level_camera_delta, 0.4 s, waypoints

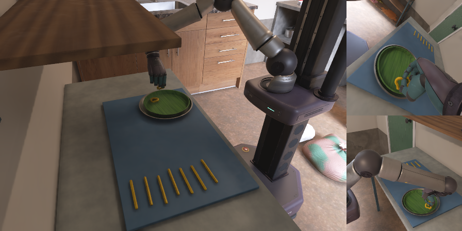R -59 516 928, 0 100 0, 33 0 -94, 0, tips 17 36 106, 19 50 108, 7 44 69, -10 41 62, -21 40 56. Base. Camera 586, 0 59 81, 100 1 0

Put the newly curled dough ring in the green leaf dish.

R501523493t500501499i500499499m500500500r500500501l500500500 B500500500
